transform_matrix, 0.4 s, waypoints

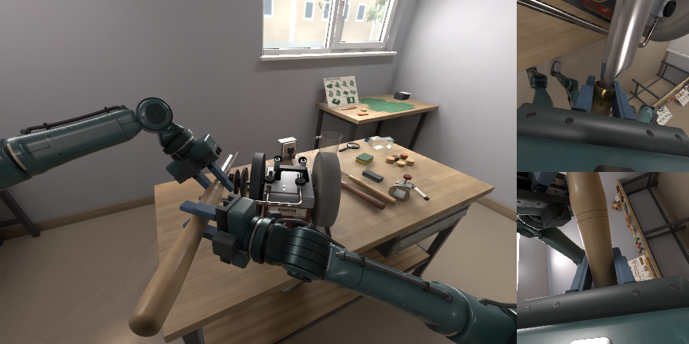R 353 222 364, 13 99 -3, -10 -2 -99, 31. L 474 215 337, 11 -57 -81, 23 -78 58, 26. Base. Head 16 32. Camera 116 25 639, 81 24 -54, 28 -96 0
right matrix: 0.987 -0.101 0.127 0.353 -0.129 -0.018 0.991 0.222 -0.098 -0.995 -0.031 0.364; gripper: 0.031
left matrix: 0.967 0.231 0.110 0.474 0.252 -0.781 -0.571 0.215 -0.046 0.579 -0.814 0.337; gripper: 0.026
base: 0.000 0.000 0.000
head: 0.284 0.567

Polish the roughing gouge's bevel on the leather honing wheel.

right matrix: 0.989 -0.075 0.130 0.354 -0.131 -0.013 0.991 0.222 -0.073 -0.997 -0.023 0.367; gripper: 0.000
left matrix: 0.966 0.236 0.109 0.473 0.255 -0.782 -0.569 0.214 -0.049 0.577 -0.815 0.336; gripper: 0.000
